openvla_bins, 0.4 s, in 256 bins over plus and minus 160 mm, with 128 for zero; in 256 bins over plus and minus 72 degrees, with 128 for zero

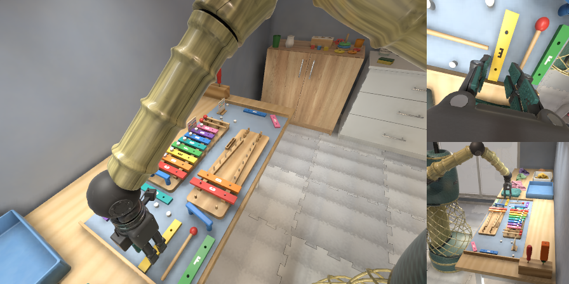R -162 266 497, 6 76 64, 85 30 -44, 40. Base. Camera 581, -5 -77 -64

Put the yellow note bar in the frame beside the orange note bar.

126 129 127 128 127 127 92 128 128 128
